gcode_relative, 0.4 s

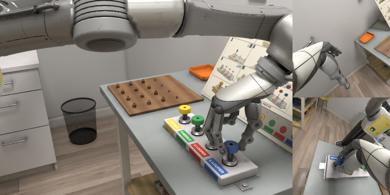R 652 -454 888, -1 0 -100, -96 28 1, 22, tips 15 31 134, 26 68 136, 7 70 136, -11 44 71. L 583 339 1087, 0 0 -100, -100 0 0, 104, tips 9 10 133, 25 -112 135, 6 -113 135, -11 -113 131. Base. Camera 381 -900 1222, 20 89 -41, 97 -24 -4

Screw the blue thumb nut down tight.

T1 G91 G1 X-1.1 Y0.3 Z-1.4 A-0.4 B-0.2 C-46.2 S5.0
T1 M100 (thumb) 1.1 9.9 -3.3
T1 M100 (index) -0.3 -5.6 -1.3
T1 M100 (middle) -0.5 -4.2 -2.0
T1 M100 (ring) 0.0 0.1 -4.2
